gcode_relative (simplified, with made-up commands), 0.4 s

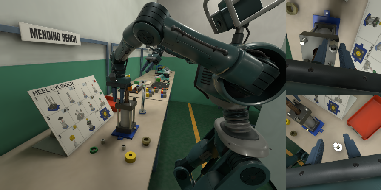R 459 -233 316, 45 45 -77, 71 -70 0, 46. L 523 63 192, 0 1 -100, 99 -11 0, 27. Base. Camera 255 674 430, 22 -93 -30, -97 -24 5

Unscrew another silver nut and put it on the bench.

T2 G91 G1 X0.0 Y0.0 Z0.0 A0.0 B0.4 C-39.9 S27.0
